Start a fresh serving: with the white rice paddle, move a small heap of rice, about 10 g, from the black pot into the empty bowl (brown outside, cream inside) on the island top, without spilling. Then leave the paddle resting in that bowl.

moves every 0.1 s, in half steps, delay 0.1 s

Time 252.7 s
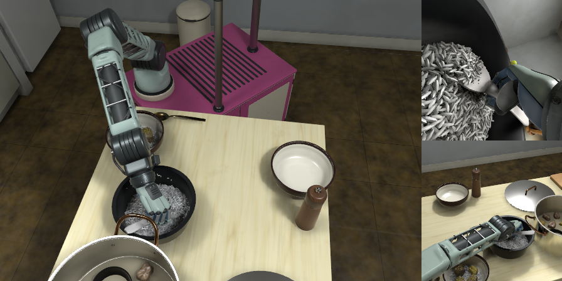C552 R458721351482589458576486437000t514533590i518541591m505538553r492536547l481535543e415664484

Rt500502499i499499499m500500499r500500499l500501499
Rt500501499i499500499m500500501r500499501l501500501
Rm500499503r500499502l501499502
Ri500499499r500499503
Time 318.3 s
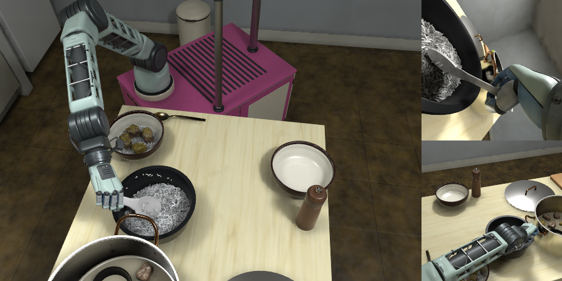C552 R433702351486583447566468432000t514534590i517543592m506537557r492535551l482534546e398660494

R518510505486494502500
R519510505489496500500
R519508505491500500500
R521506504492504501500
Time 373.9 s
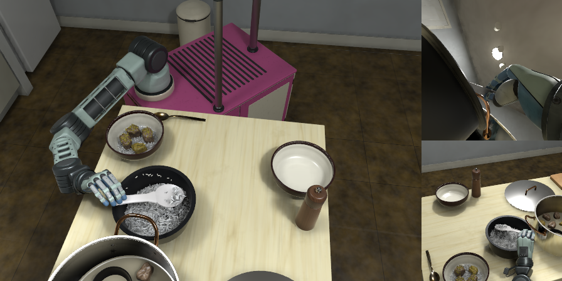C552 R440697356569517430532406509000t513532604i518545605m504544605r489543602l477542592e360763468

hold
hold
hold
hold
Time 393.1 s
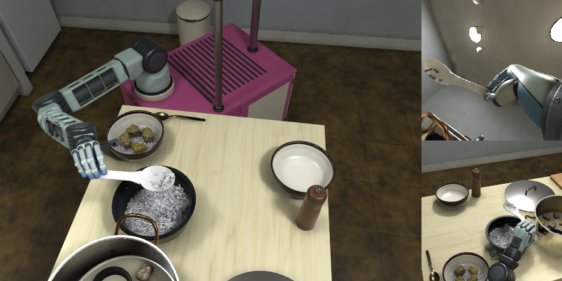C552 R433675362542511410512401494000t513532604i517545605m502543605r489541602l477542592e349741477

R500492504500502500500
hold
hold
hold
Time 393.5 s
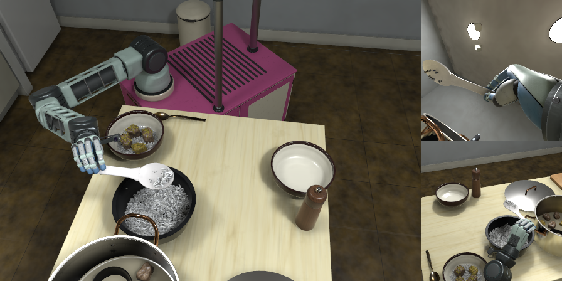C552 R432673363540512409511401492000t513532604i517545605m502543605r489541602l477542592e347737479

hold
Re497488503
Re492466512
Re493452518
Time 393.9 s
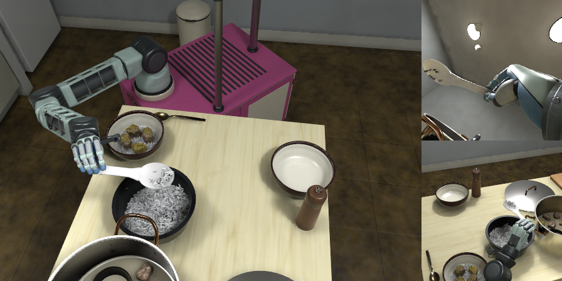C552 R433673363540512409511401492000t513532604i517545605m502543605r489541602l477542592e347735479

Re492446521
R502496504t501532482m503489493e494442522
R503496503e499436522
Re502430525
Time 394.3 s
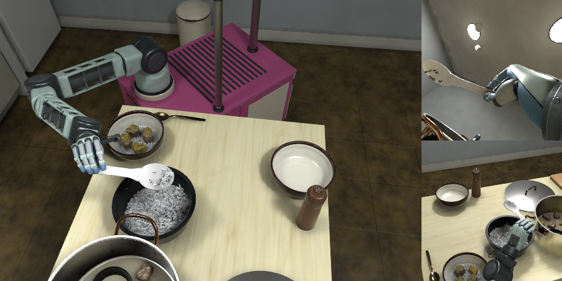C552 R433673363540511409511401493000t512532604i517545605m501543605r489541602l477542592e346724484

Re508424527
Re512420527
R503498501e519416529
R503498501e527414527
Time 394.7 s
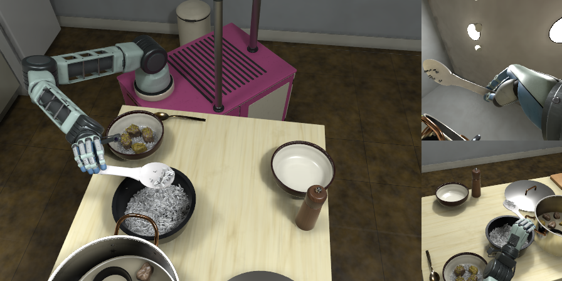C552 R433673363540511409511401493000t512532604i517545605m501543605r489541602l477542592e347707489

Re534412529
Rm503488493e542410527
Re552410525
Re561414524
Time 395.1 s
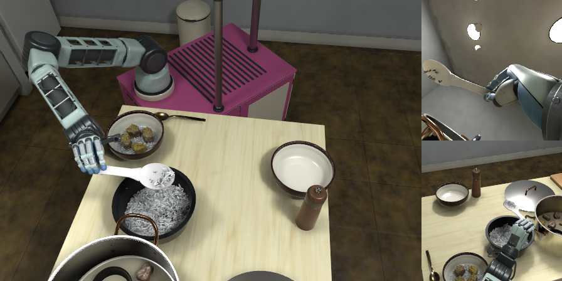C552 R433673363540511409511401493000t512532604i517545605m502543605r489541602l477542592e354688495

R503498501m501491495e564422522
Rm500492496e569428518
R503496501e566440515
Rm499493497e539466509
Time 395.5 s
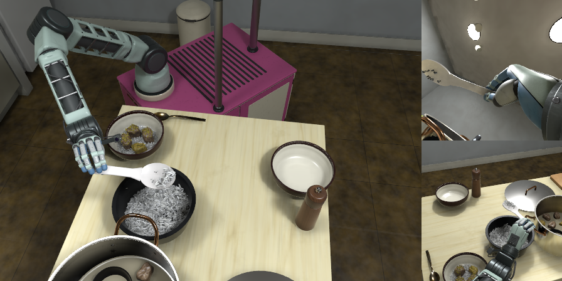C552 R433673363540511409511401493000t512532604i518544605m505543605r489542602l477542592e368671500

R501496502m499492495
hold
hold
Rt503532482m501489494
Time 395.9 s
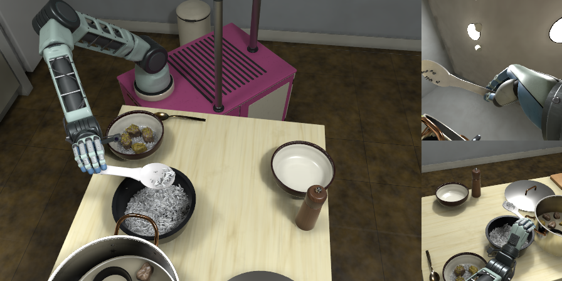C552 R432673363540511409511401493000t512532604i518545605m503544605r489542602l477542592e373666501

Rm502488493
hold
Rm503487492
Ri499478487m501490494
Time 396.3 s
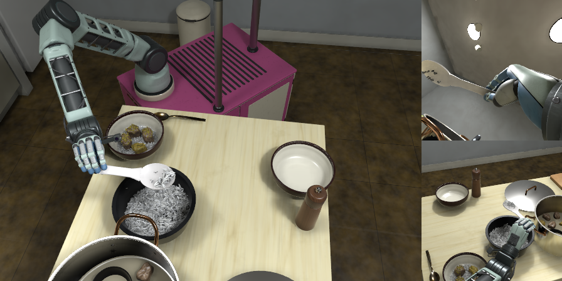C552 R433673363540511409511401493000t512532604i518545605m502543605r489542602l477542592e373666501

Rt502533481m500491495
hold
hold
hold
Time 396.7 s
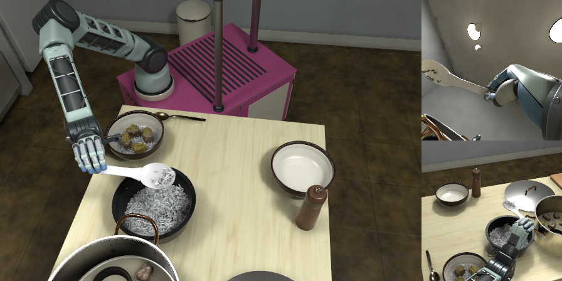C552 R433673363540511409511401492000t512532604i517545605m503544605r489542602l477542592e373666501

hold
hold
hold
hold
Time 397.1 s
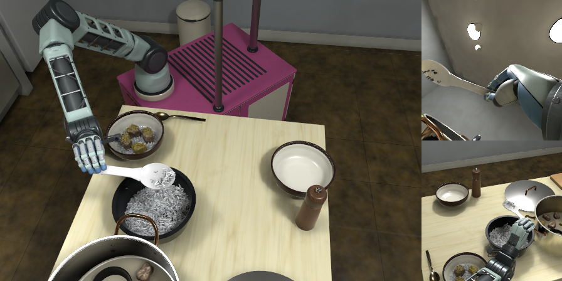C552 R433673363540511409511401492000t512532604i517545605m503544605r489542602l477542592e373666501

hold
hold
hold
hold
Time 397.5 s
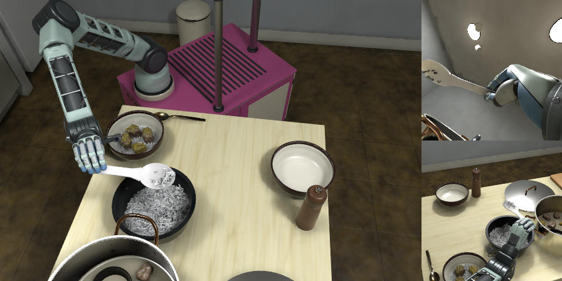C552 R433673363540511409511401492000t512532604i517545605m503544605r489542602l477542592e373666501

hold
hold
hold
hold
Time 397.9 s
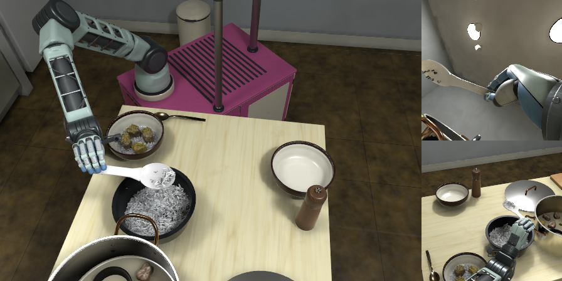C552 R433673363540511409511401492000t512532604i517545605m503544605r489542602l477542592e373666501

hold
hold
hold
hold
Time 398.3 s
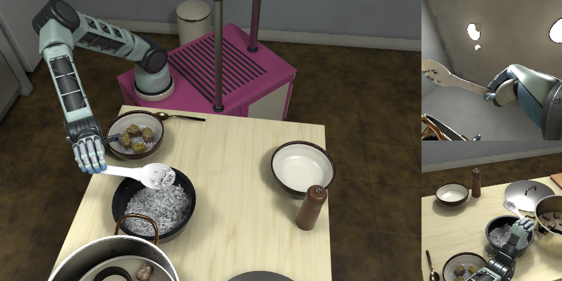C552 R433673363540511409511401492000t512532604i517545605m503544605r489542602l477542592e373666501

hold
hold
hold
hold
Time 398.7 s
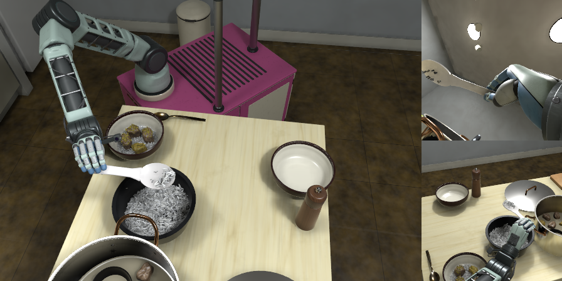C552 R433673363540511409511401492000t512532604i517545605m503544605r489542602l477542592e373666501

hold
Rt503532481i500479488m501490494r502492496
hold
hold
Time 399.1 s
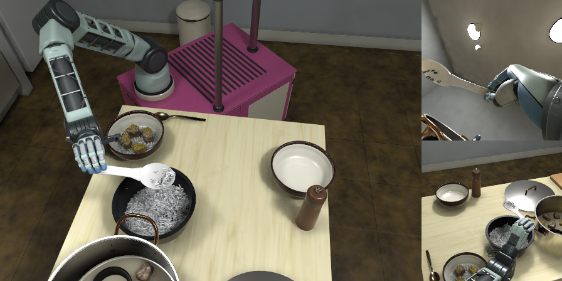C552 R433673363540511409511401492000t512532604i517545605m503544605r489542602l477542592e373666501

hold
hold
hold
hold
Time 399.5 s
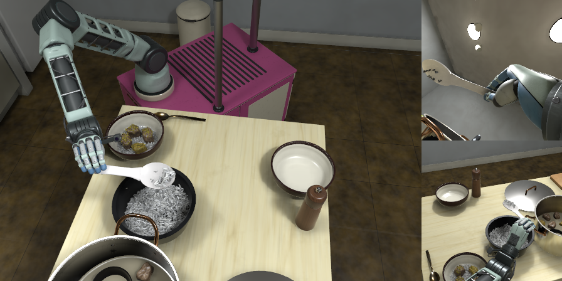C552 R433673363540511409511401492000t513532604i516545605m503544605r489542602l477542592e373666501

hold
hold
hold
hold
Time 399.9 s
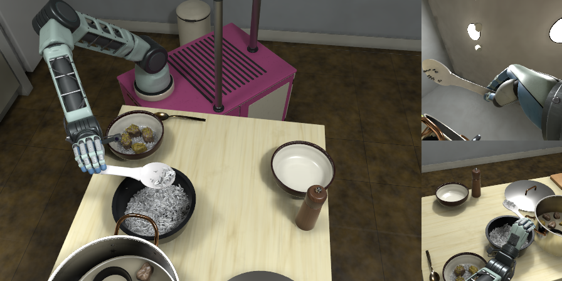C552 R433673363540511409511401492000t513532604i516545605m503544605r489542602l477542592e373666501

hold
hold
hold
hold
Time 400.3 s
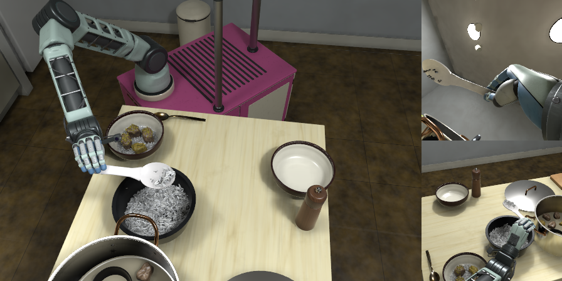C552 R433673363540511409511401492000t513532604i516545605m503544605r489542602l477542592e373666501

hold
hold
hold
hold
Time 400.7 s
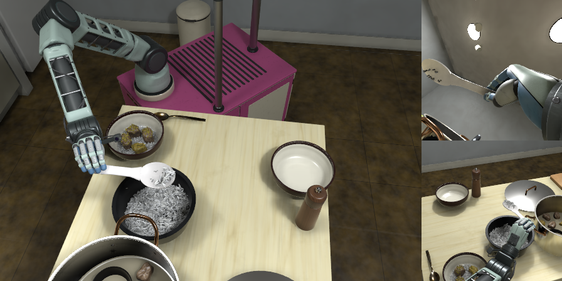C552 R433673363540512409511401492000t513532604i516545605m503544605r489542602l477542592e373666501

hold
hold
hold
hold
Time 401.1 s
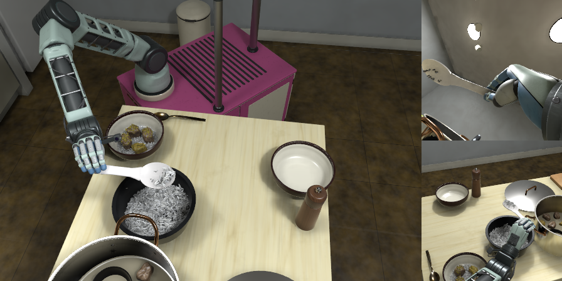C552 R433673363540512409511401492000t513532604i516545605m503544605r489542602l477542592e373666501

hold
hold
hold
hold
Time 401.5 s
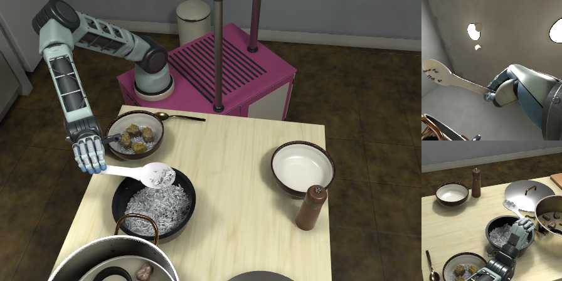C552 R433673363540512409511401492000t513532604i516545605m503544605r489542602l477542592e373666501

hold
hold
R511498506
R522498510
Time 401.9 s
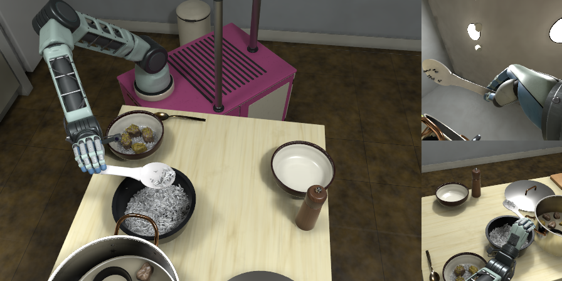C552 R433673363540511409511401492000t513532604i516545605m503544605r489542602l477542592e373666501

R532496512
R538496516
R550496520497500499500
R560498522
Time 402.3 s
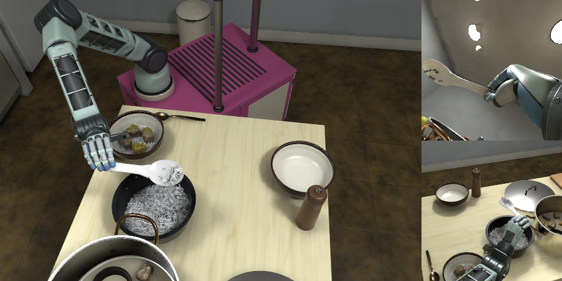C552 R439673365540511409511401493000t513532604i516545605m503544605r489542602l477542592e376664502

R567500523
R576498528500498500500
R580498528
R582500527
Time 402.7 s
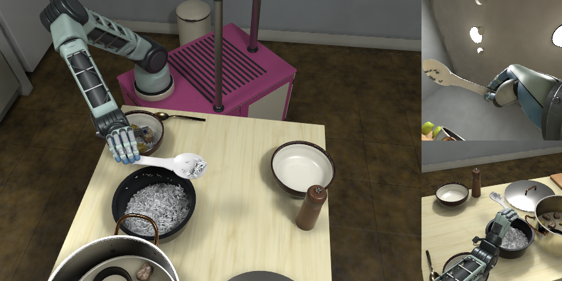C552 R453673370540511409511401493000t513532604i516545605m503544605r489541602l477542592e382661501

R583500529
R583500529e533492490
R583500529
R580500528
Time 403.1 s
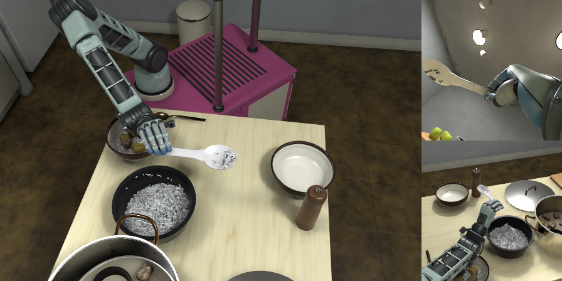C552 R471673376541511409511401493000t513532604i516545605m503544605r489541602l477542592e391658500

R580500528
R581504530
R576508530501498502500
R574510529
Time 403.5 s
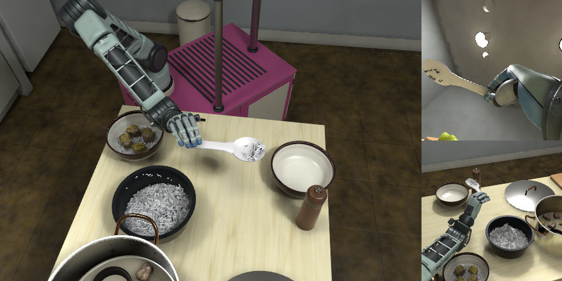C552 R489674382541511409511401493000t513532604i516545605m503544605r489542602l477542592e399657497

R571514528501500502500
R571518528502500504500e532504484
R567520528502498504500e530506483
R564522527502498504500e530506485
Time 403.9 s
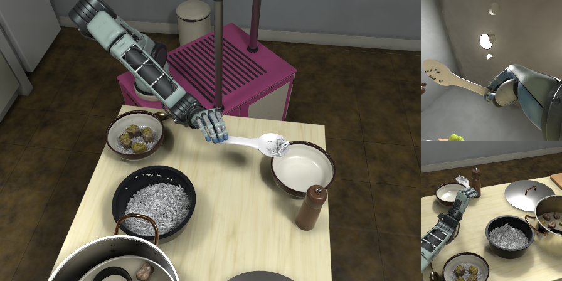C552 R505678388541513410514401492000t513532604i516545605m503544605r489541602l477542592e407657494

R559522524504500505500e529504487
R553522522505500507500
R543520518503500507500
R534516513502500505500
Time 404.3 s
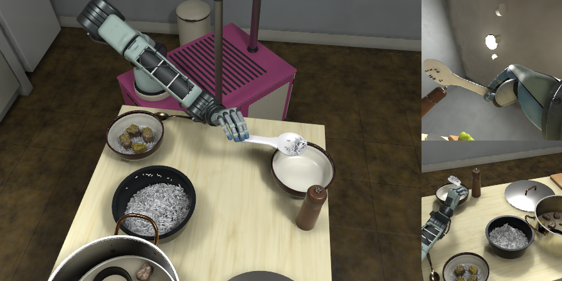C552 R516683392541517410517402490000t513532604i516545605m503544605r489541602l477542592e414658492

R527514512504500505500
R519512509504502505500
R510506507
hold
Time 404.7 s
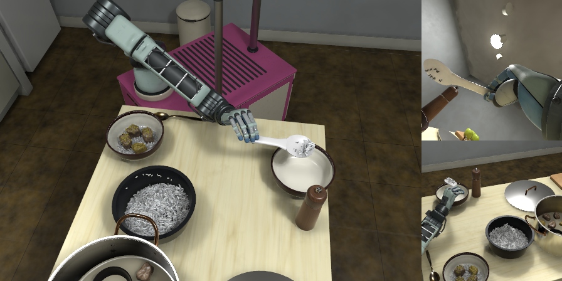C552 R524688395539522411522403486000t513532604i516545605m503544605r489541602l477542592e418658491

R501498502
hold
hold
hold
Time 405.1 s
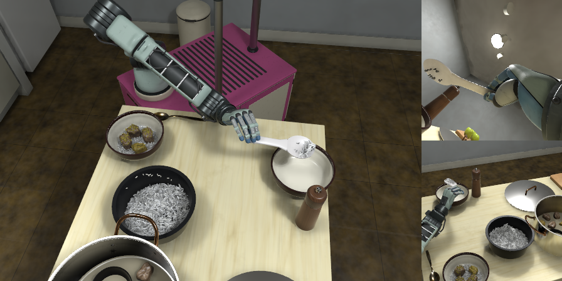C552 R524688395539522411523404486000t513532604i516545605m503544605r489541602l477542592e418658491

hold
hold
hold
hold
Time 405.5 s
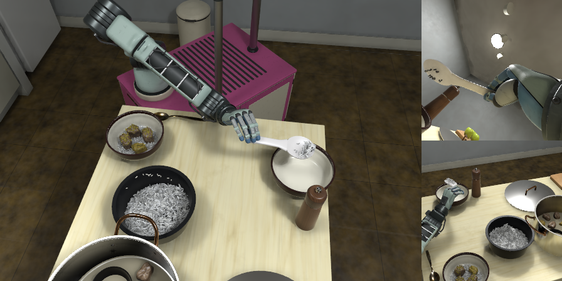C552 R524688395539522411523404486000t513532604i516545605m503544605r489541602l477542592e418658491

hold
hold
hold
hold
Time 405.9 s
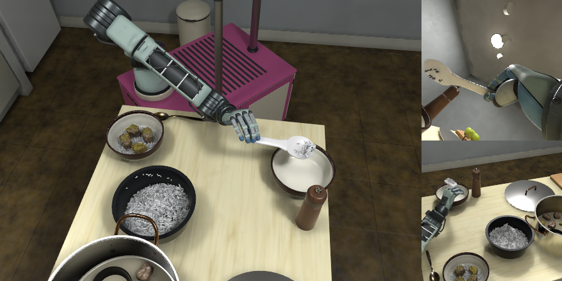C552 R524688395539522411523404486000t513532604i516545605m503544605r489541602l477542592e418658491

hold
hold
hold
hold
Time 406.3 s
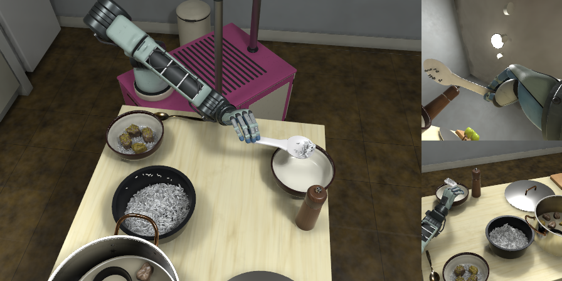C552 R524688395539522411523404486000t513532604i516545605m503544605r489541602l477542592e418658491

hold
Rt502531482i500479488m501491495
hold
hold
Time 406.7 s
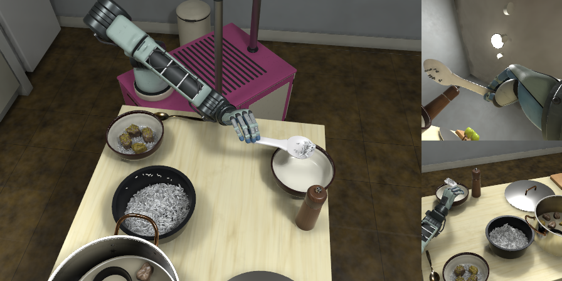C552 R524688395539522411523404486000t513532604i516545605m504544605r489541602l477542592e418658491

hold
Rm499492496
hold
hold
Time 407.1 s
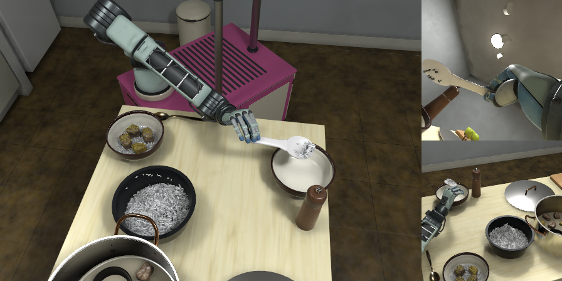C552 R524688395539522411523404486000t513532604i517545605m505544605r489541602l477542592e418658491

Rm500491495
hold
hold
hold
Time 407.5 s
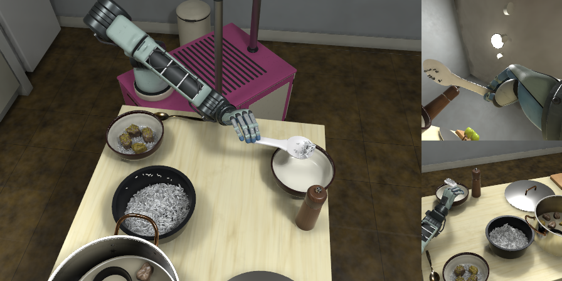C552 R524688395539522411523404486000t513532604i517545605m502544605r489541602l477542592e418658491

Rm502490494
hold
hold
hold
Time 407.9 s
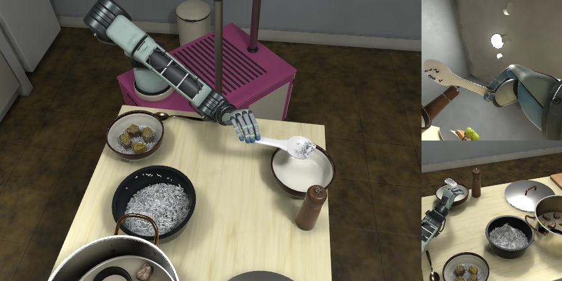C552 R524688395539522411523404486000t513532604i517545605m501543605r489541602l477542592e418658491

hold
hold
hold
hold
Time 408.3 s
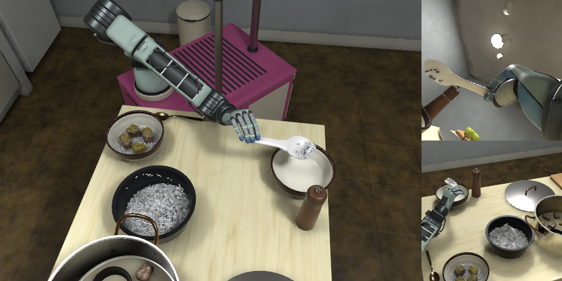C552 R524688395539522411523404486000t513532604i517545605m501543605r489541602l477542592e418658491

hold
hold
hold
hold
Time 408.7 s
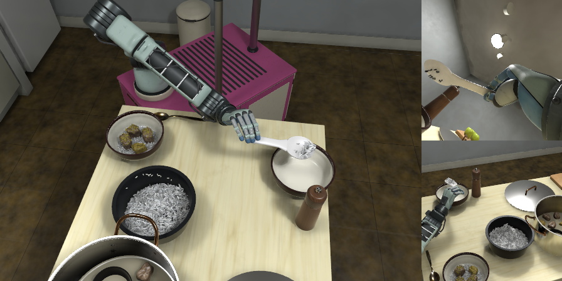C552 R524688395539522411523404486000t513532604i517545605m501543605r489541602l477542592e418658491

hold
hold
Rm503489494
hold
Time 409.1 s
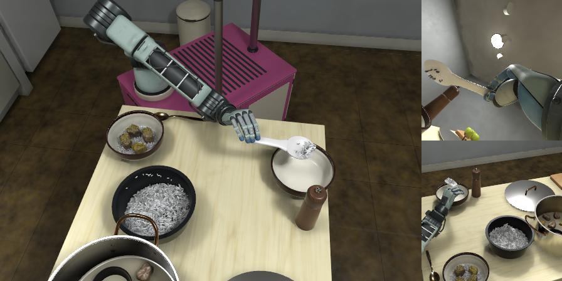C552 R524688395539522411523404486000t513532604i517545605m501543605r489541602l477542592e418658491

hold
Rm500491495
Rt501531483m500492496
hold
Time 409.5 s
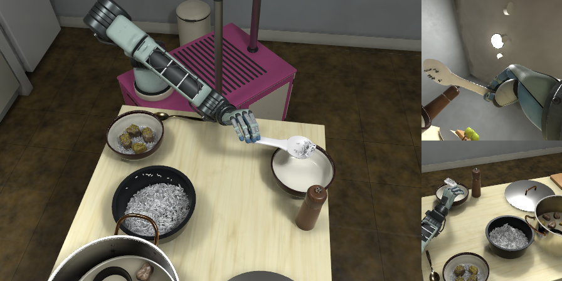C552 R524688395539522411523404486000t513532604i517545605m504544605r489541602l477542592e418658491

Rm501491494
Rm500492495
hold
hold
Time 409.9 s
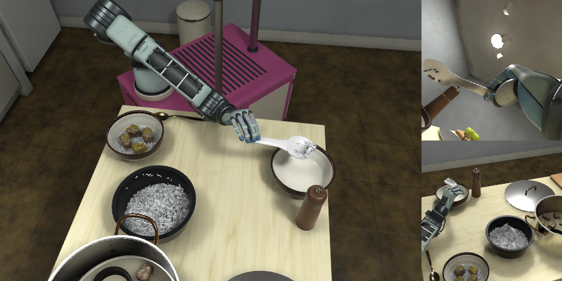C552 R524688395539522411523404486000t513532604i517545605m504544605r489541602l477542592e418658491

hold
hold
hold
hold
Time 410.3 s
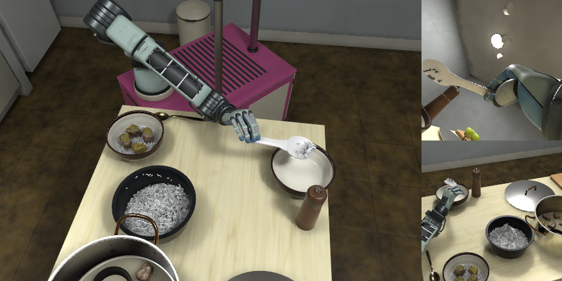C552 R524688395539522411523404486000t513532604i517545605m505544605r489541602l477542592e418658491

hold
hold
R502506504504500505500
R505516507510502509500
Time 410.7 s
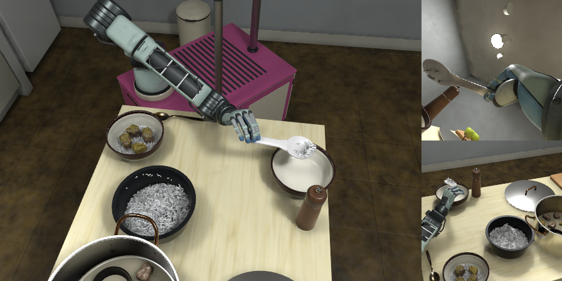C552 R524688395539522411523404486000t513532604i517545605m505544605r489541602l477542592e418658491

R508522508515504513500
R510526507515506515500
R510526507516506517500
R511526506520506515500
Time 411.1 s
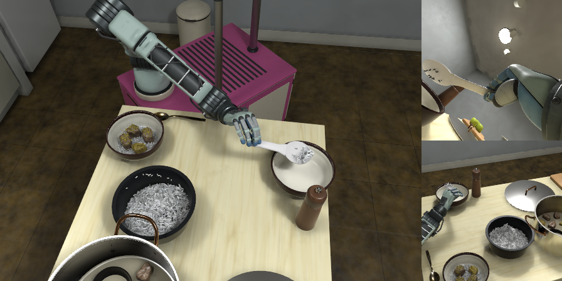C552 R525693395534534412531408476000t513532604i517545605m505544605r489541602l477542592e421655494

R509522505521508513500
R509514505524510509500
R506506504527512506500
R505498502528514505500e525482528
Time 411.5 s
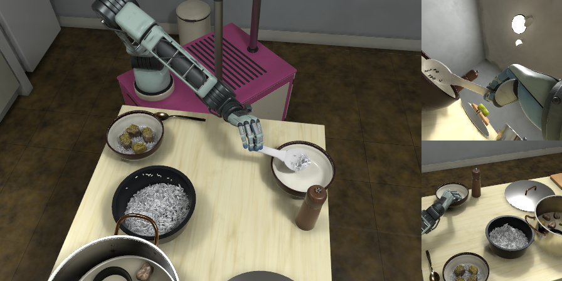C552 R527699396525551418538417460000t513532604i517545605m505544605r489541602l477542592e426652498

R503498503530516504500e527484527
R503496503529516502500
R504496500529516501500
R504496500529516501500t502532482m499492496
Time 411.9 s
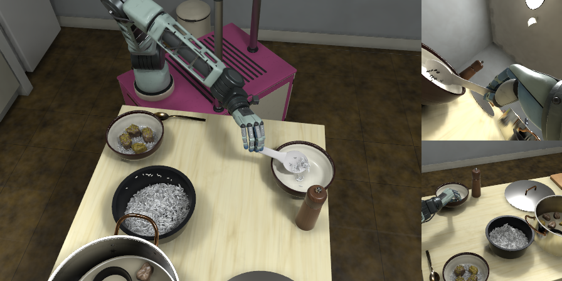C552 R527700396514569429534429438000t513532604i517545605m505544605r489541602l477542592e432648504

R504498500529516501500
R502498499528514499500
R498498496528514499500
R498498496528514499500
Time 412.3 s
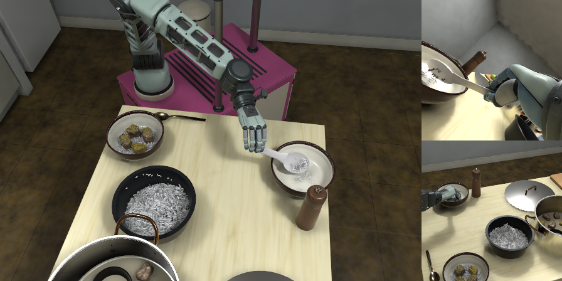C552 R528701396507583444526445421000t513532604i517545605m504544605r490541602l477542592e437648506

R501498497529516496500
R499496498529516496500
R499498498529514496500
R498498496527514497500
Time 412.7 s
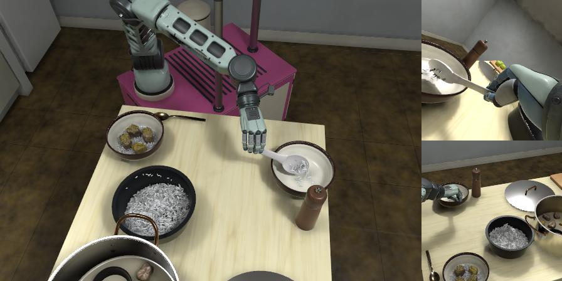C552 R527701396503593463515463408000t513532604i517545605m503544605r490541601l477542592e438651501

R498498496528516499500
R498498496527514497500
R498498496523512497500
R499498498517510499500
